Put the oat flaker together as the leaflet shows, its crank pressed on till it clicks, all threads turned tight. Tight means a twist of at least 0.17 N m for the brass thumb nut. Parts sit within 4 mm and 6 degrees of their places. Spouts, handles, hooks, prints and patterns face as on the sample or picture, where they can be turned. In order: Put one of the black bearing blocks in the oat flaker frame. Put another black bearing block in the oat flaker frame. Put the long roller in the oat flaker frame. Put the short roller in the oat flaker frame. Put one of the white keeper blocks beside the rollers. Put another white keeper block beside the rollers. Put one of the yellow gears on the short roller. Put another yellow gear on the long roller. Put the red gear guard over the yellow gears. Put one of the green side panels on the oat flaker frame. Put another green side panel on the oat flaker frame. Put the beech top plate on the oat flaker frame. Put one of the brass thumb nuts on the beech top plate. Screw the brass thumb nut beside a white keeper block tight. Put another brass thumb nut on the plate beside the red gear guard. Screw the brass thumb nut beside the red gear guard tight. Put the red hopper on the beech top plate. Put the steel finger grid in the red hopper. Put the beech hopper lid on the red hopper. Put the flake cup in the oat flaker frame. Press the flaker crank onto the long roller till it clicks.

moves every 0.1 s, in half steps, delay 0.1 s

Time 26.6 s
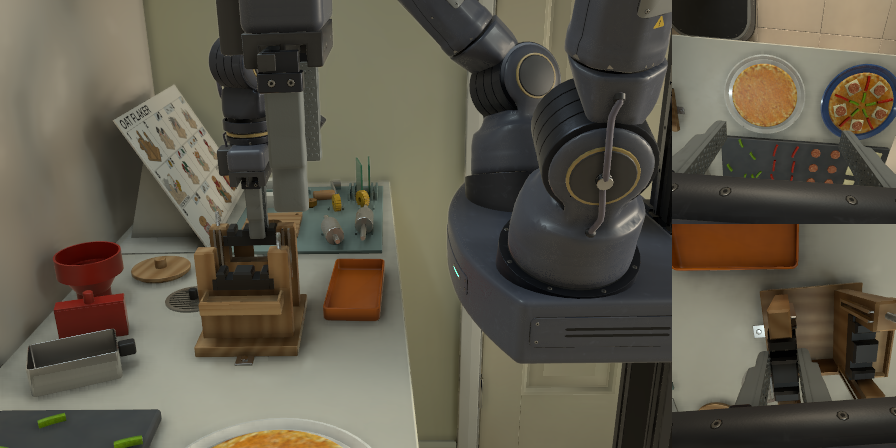C521 R470591474501600501497501400026e509487524 L493538364500600500496500400110e564468395

R500528502
R500514502
hold
hold
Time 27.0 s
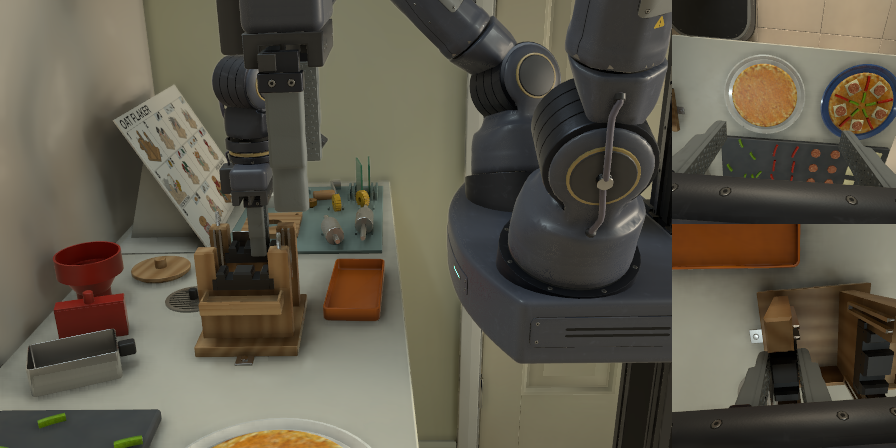C521 R470595474500600500497500400026e508488523 L493538364500600500496500400110e564468395

R502498501
hold
hold
hold
R502498501500500500510
R502498501500500500507
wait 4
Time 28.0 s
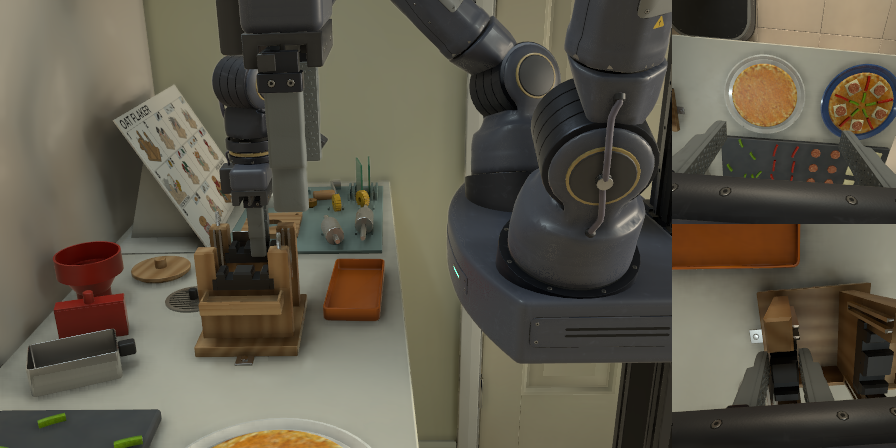C521 R470595474500600500497500400032e508488523 L493538364500600500496500400110e564468395

hold
R500490502
R501476504
R505458511
